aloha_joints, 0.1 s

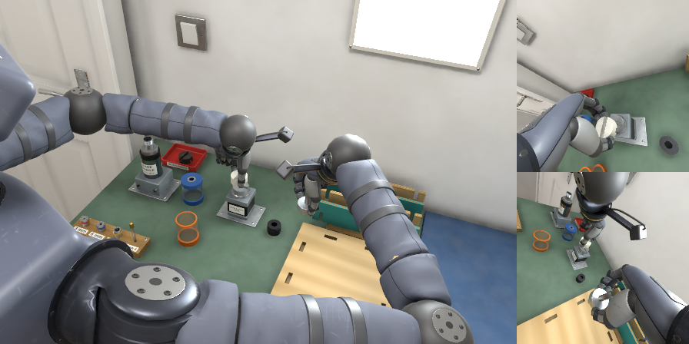R joints 68 60 -64 107 81 -62 1, 540 -219 200, 0 0 -100, 72 69 0, 33, tips 16 22 124, 24 71 125, 6 70 125, -10 43 56, -22 42 50. L joints 81 2 -90 75 47 -100 109, 598 -18 144, 0 0 -100, -78 -63 0, 33, tips 15 -21 124, 24 -69 125, 6 -70 125, -10 -43 56, -22 -42 51. Torso joints 729. Base. Camera -116 -455 849, 68 37 -64, 49 -87 2
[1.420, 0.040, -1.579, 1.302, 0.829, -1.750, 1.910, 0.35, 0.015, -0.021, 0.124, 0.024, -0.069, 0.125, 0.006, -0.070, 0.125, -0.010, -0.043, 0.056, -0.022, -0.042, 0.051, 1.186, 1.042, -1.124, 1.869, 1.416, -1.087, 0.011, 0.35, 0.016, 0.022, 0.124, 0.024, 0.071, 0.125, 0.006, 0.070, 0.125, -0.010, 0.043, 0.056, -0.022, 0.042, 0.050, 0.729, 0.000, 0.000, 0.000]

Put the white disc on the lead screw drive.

[1.393, -0.011, -1.577, 1.167, 0.811, -1.757, 1.957, 0.19, 0.017, -0.046, 0.117, 0.022, -0.057, 0.122, 0.006, -0.058, 0.121, -0.010, -0.043, 0.056, -0.021, -0.041, 0.051, 1.187, 1.043, -1.124, 1.871, 1.416, -1.087, 0.012, 0.19, 0.018, 0.046, 0.117, 0.022, 0.059, 0.122, 0.006, 0.058, 0.121, -0.011, 0.043, 0.056, -0.022, 0.042, 0.050, 0.729, 0.000, 0.000, 0.000]
